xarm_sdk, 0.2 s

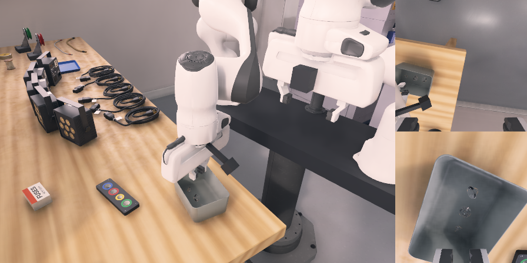R 637 92 99, -1 0 -100, 99 11 -1, 15. L 527 277 311, 0 0 -100, 0 100 0, 80. Camera 993 488 553, -56 -63 -54, -74 67 0
right.set_servo_cartesian([637.5, 92.3, 98.5, -179.4, 0.1, 96.5])
right.set_gripper_position(164)
left.set_servo_cartesian([526.9, 277.0, 311.2, 180.0, 0.0, 180.0])
left.set_gripper_position(850)

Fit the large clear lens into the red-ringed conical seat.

right.set_servo_cartesian([638.3, 102.0, 84.5, -180.1, 0.1, 93.0])
left.set_servo_cartesian([526.9, 277.3, 311.2, 180.0, 0.0, 180.0])
